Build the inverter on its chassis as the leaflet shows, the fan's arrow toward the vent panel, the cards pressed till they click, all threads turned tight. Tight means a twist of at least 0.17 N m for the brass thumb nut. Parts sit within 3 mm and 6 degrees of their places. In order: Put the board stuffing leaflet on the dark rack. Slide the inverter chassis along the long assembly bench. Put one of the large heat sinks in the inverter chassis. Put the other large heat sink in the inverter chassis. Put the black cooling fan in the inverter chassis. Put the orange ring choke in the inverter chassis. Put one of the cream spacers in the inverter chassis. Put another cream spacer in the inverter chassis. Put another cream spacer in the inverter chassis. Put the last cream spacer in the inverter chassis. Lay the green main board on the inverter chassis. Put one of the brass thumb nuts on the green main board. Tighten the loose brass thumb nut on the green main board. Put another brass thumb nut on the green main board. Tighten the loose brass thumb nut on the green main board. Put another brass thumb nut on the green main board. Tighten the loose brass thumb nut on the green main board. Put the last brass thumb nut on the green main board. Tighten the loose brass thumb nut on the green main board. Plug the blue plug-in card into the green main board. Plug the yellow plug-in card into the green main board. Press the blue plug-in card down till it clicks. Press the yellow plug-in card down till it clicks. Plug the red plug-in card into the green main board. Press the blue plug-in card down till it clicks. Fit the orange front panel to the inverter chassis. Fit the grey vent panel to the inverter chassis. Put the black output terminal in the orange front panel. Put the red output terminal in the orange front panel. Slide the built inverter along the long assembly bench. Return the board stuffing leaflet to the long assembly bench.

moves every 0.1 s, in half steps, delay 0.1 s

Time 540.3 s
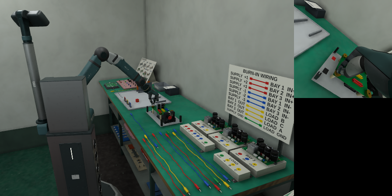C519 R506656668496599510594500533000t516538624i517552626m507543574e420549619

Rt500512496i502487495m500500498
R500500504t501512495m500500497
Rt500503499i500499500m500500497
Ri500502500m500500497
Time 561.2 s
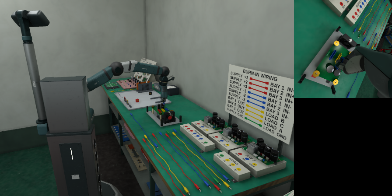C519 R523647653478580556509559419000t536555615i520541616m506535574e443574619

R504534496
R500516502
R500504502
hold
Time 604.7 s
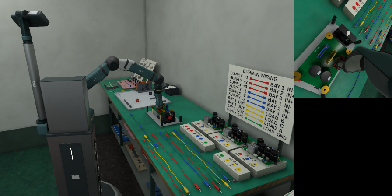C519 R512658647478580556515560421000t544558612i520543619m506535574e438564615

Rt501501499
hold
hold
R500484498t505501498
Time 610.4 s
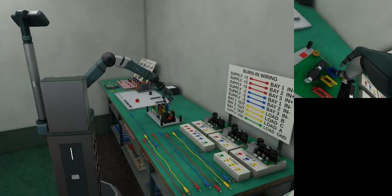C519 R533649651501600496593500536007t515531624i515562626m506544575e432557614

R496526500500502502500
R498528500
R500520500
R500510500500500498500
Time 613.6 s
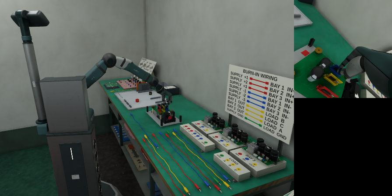C519 R532655652502600497593499536000t515538624i517553625m506544569e433558615

R498514500
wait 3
R498518500
R498520500
R498520500
hold
hold
R500514500
R500508500
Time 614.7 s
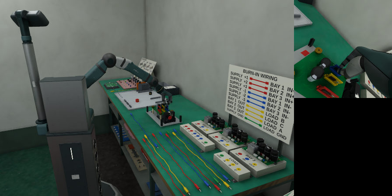C519 R532655652502600497593499536000t515538624i517553625m506544569e433559615

R500504500
R500502500
R500500500
hold
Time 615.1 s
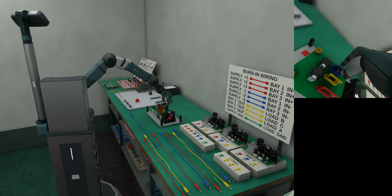C519 R532655652501600497593500536000t515538624i517553625m506544569e433558615

R500502500
hold
Rt501504499i500497499
Rt500501500i500499500
Rt500499500i500501500
Rt500497500i500503500
Rt500495500i499505500
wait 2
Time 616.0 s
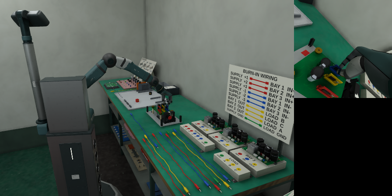C519 R532655652501600497593500536002t515534624i516557625m506544570e433558615

Rt500499500i499504500m500500502
hold
Rm500500502
Rt500499500i500502500m500500502
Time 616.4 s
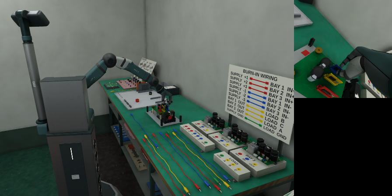C519 R532655652501600497593500536004t515533624i516560625m506544571e433558615

hold
Rm500500502
hold
Rm500499501
R500498500
R500484500
R500470500
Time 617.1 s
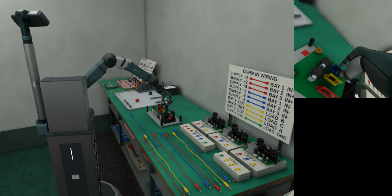C519 R532654652501600497593500536005t515532624i516561625m506543574e433558615

R500460500
R500460500
R500470500
R500480500
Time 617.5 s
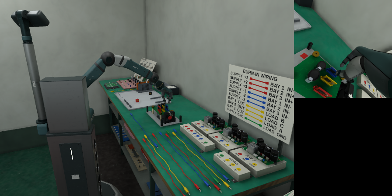C519 R532647652501600497593500536005t515532624i516561625m506543574e431556614

R500490500
hold
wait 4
Rt507506501i503497501m499492500
Rt518524492i504482493
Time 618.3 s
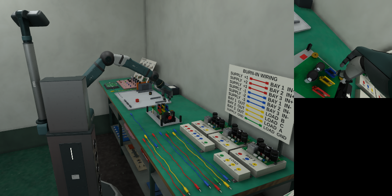C519 R532645652501600497593500536005t515532624i516561625m506543574e430555614

Rt518524492i504483493
Rt515518492
Rt511510494i501493496
Rt509504496
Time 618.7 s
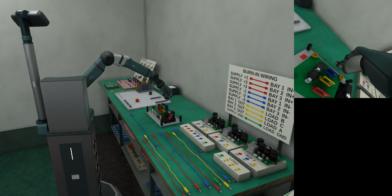C519 R532645652501600497593500536000t536554618i520546619m506536574e430555614

Rt507501497
Rt507500498
Rt506500498
Rt506500499
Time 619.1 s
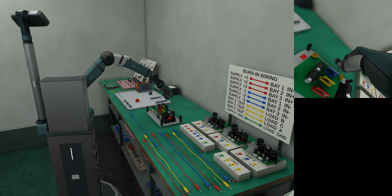C519 R532645652501600497593500536000t545556614i521544618m506535574e430555614

Rt504501499
Rt504501499
hold
Rt502500499 B504500501
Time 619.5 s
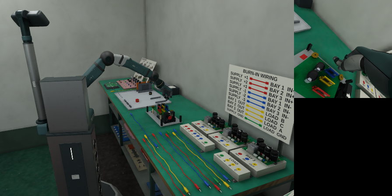C519 R532645652501600497593500536000t551557613i521544618m506535574e430555614

B511500502
B520500504
B528500506
B536500509
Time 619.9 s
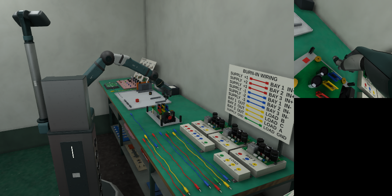C519 R531645658501600497593500537000t552557612i521544618m506535574e430555618

B543500510
B549501511
B555501513
B561501513
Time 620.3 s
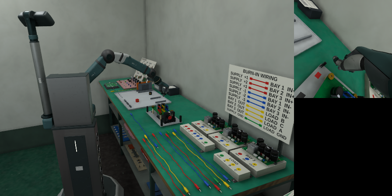C519 R527645686501600497592500540000t552556612i521544618m506535574e426555644

B565501513
B568501514
B571501515
B573501515
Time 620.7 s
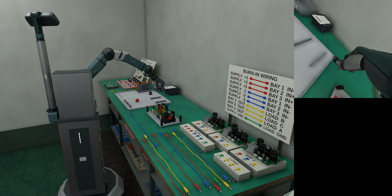C519 R520645720501600497590500544000t552556612i521544618m506535574e421555674

B573501516
B573501516
B572501516
B570501515
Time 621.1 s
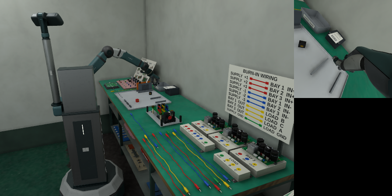C519 R510645758502600497588500548000t552556612i521544618m506535574e414555707

B567501514
B563501513
B558501512
B552501511
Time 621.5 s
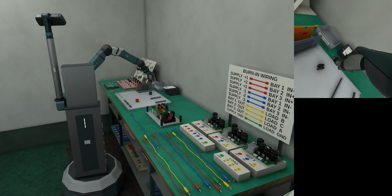C519 R502645787502600497586500551000t552556612i521544618m506535574e408555729

B545501509
B539500508
B532500506
B524500505
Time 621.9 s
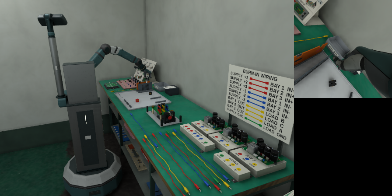C519 R494645810502600497584500554000t552556612i521544618m506535574e401555753

B515500504
B507500502
B501500497
B500500488
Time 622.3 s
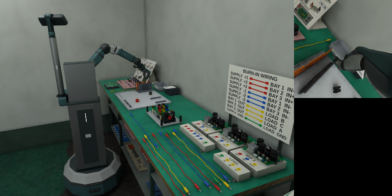C519 R492645815502600497584500554000t552556612i521544618m506535574e400555757

B500500476
R500500500 B500500464
B500500454
B500500445
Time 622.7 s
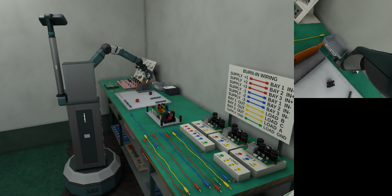C519 R500645803502600497588500547000t552556612i521544618m506535574e403555754

R500500500 B500500437
B500500431
R500500498 B500500425
R500500498 B500500421
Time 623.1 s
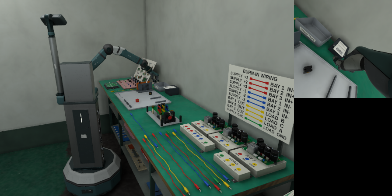C519 R515645774501600497595500530000t552556612i521544618m506535574e409555745

B500500419
B500500419
B500500419
B500500421
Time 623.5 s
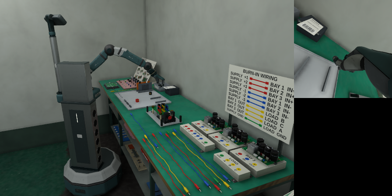C519 R525645728500600496600500503000t552556612i521544618m506535574e416555726

B500500425
B500500431
B500500438
R500500502 B500500446
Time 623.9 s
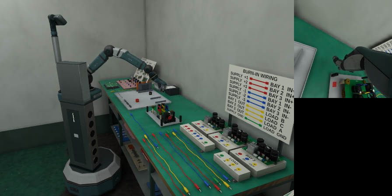C519 R525645696499600497599500485000t552556612i521544618m506535574e418555716

B500500455
B500500465
B500500476
R500500502 B500500487
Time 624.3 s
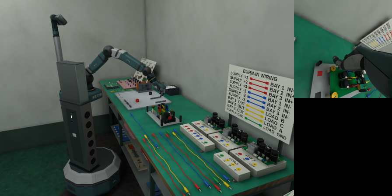C519 R522645675499600497596500473000t552556612i521544618m506535574e417555707

hold
hold
hold
R494500526502498502500 B500500500
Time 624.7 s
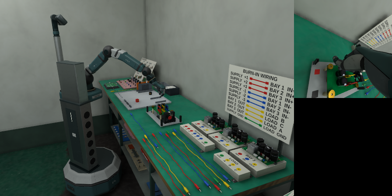C519 R521645673499600497596500471000t552556612i521544618m506535574e417555705

R486502553504496506500
R479502581505494508500
R478502597507492511500
R475502607507490513500
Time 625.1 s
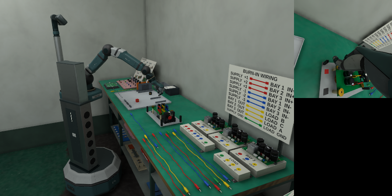C519 R518645685495600500597505475000t552556612i521544618m506535574e416553709

R475502609507490513500
R473502608507490513500
R475502609507490513500
R475504611505488512500
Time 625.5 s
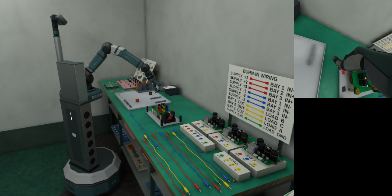C519 R511646710485599505597516484000t552556612i521544618m506535574e413548718

R475504611505488512500
R475504611505488514500
R475504613503488514500
R475504613503486514500
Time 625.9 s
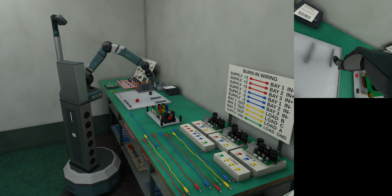C519 R506647730476597506597524492000t552556612i521544618m506535574e412548724

R475502613503486512500
R475502611501488512500
R473504610501488514500
R473506612499486514500
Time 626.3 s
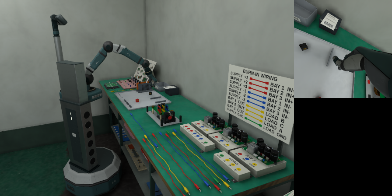C519 R500647752467594505594533502000t552556612i521544618m506535574e412548732

R475504613499486514500
R473504612499488514500
R473504612499488512500
R473504610497486512500
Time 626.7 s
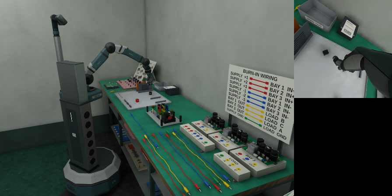C519 R494648775457590500590543511000t552556612i521544618m506535574e414552742

R473504610497486512500
R473504610495488512500
R473504610495488512500
R473504610495488512500
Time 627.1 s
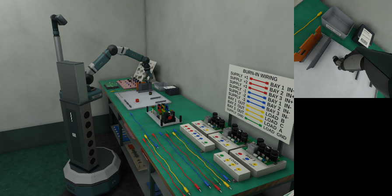C519 R488649801449585492583552519000t552556612i521544618m506535574e418560756

R475504609493490512500
R476504597493492510500
R479504581495492508500
R484502557496494506500
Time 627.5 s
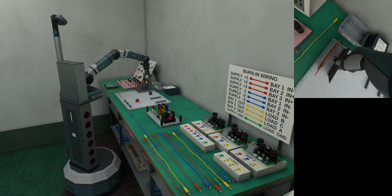C519 R483649821443581485578559522000t552556612i521544618m506535574e420573768

R492502538
R497500518
R498500506500500500500
R500500500
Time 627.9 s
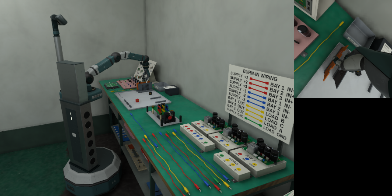C519 R481649826442580483577560523000t552556612i521544618m506535574e421577771

hold
hold
hold
R498512502t500499500
R498526504500498500500
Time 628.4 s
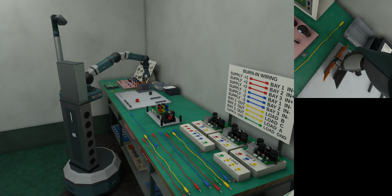C519 R481650826442580483577560523000t552556612i521544618m506535574e421577771

R498534504
R498532502t499500500
R498526502
R500518504
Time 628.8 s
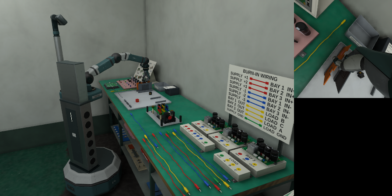C519 R481656827442580482576560523000t552556612i521544618m506535574e421579772

R500510502t500501500
Rt500501500
hold
hold
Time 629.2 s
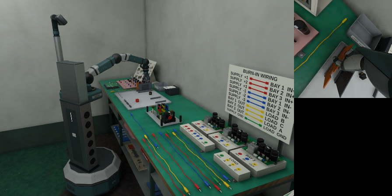C519 R481658827442580482576560523000t552556612i521544618m506535574e422580773

Rt489506500
Rt488506500
Rt488505500
Rt488503500
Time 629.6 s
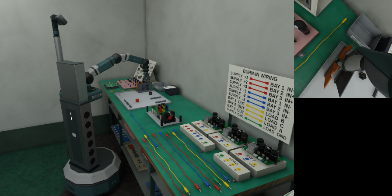C519 R481658827442580482576560523000t543561612i521544618m506535574e422580773

Rt488500501i499499499
R500500500500498500500t487499502
Rt487498503i499498499
R500502502t487498502i500498499
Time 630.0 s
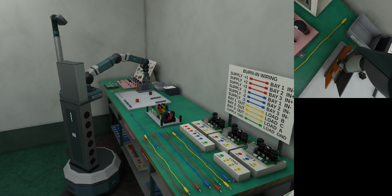C519 R481658827442580482576560523000t537560613i519543618m506535574e421580773

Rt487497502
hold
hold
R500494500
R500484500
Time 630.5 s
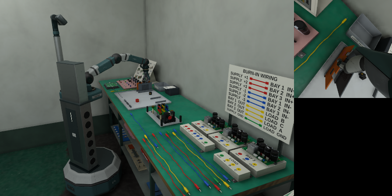C519 R481658827442580482576560523000t536560612i519543618m506535574e422580773

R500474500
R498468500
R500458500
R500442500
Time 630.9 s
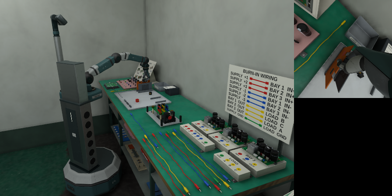C519 R481651827442580482576560524000t535559612i519544618m506535574e421578772

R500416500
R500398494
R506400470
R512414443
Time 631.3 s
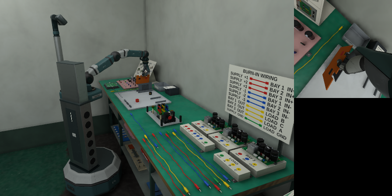C519 R481635827443580482576560524000t535558613i519544618m505535574e420575771

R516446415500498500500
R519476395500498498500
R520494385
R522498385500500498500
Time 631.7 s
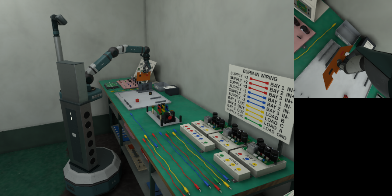C519 R485625808444581482577559525000t535558613i519544618m505535574e418564762

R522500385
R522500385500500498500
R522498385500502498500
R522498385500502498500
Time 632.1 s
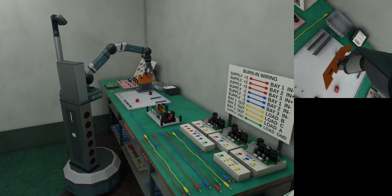C519 R489625780444581483578558524000t535558613i519544618m505535574e415554746

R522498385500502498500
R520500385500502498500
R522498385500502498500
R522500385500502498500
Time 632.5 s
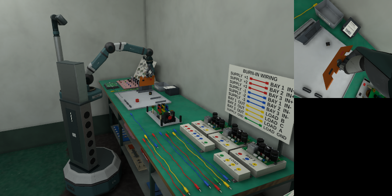C519 R493625759445582484579557523000t535558613i519544618m505535574e415551739

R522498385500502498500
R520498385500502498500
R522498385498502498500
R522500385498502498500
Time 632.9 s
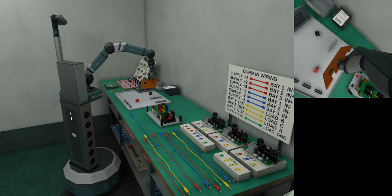C519 R498625735446583484580556521000t535558613i519544618m505535574e416551729

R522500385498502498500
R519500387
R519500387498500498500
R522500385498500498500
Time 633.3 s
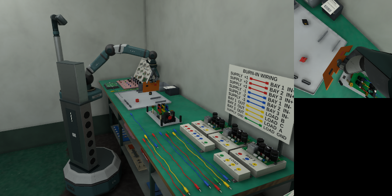C519 R502625711447583484581555520000t535558613i519544618m505535574e419554720

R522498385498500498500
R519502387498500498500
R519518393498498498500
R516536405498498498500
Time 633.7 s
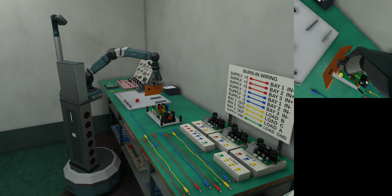C519 R506626687448584483582554519000t535558613i519544618m505535574e424561710

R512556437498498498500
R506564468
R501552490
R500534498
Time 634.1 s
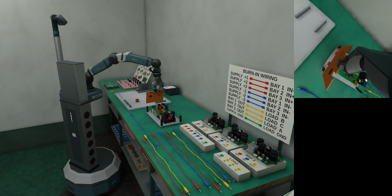C519 R509638675449584482582554519000t535558613i519544618m505535574e429569703

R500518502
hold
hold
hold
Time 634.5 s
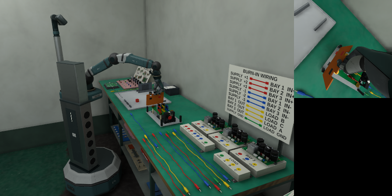C519 R509641675449584482582554519000t535558613i519544618m505535574e429570703

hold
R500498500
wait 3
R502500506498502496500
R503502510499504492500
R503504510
